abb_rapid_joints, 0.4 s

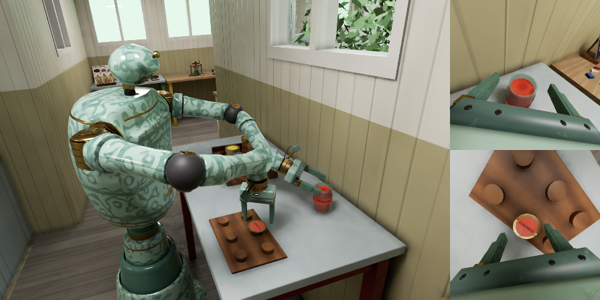R joints 96 21 -107 87 -114 86 -44, 500 -91 66, 0 0 -100, -100 9 0, 78. L joints 85 21 -109 75 9 -45 -64, 711 80 110, 91 -23 -34, -25 -97 -1, 100. Torso joints 352. Base. Camera 588 -885 662, -21 89 -40, 98 20 -6
T_ROB_R: MoveAbsJ [95.9,21.5,-107.4,87.2,-114.4,85.8,-44.0], vmax, fine, tool0;
T_ROB_R: g_MoveTo 78.0;
T_ROB_L: MoveAbsJ [85.1,21.3,-108.9,74.8,9.1,-45.2,-64.1], vmax, fine, tool0;
T_ROB_L: g_MoveTo 100.3;
Set_torso [351.6];
Set_base [0.0,0.0,0.0];

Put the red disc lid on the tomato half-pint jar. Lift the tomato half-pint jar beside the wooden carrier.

T_ROB_R: MoveAbsJ [95.5,21.5,-107.6,87.2,-114.6,85.6,-43.9], vmax, fine, tool0;
T_ROB_L: MoveAbsJ [84.1,20.5,-108.7,72.8,7.7,-44.1,-63.6], vmax, fine, tool0;
Set_base [0.0,-0.2,0.0];
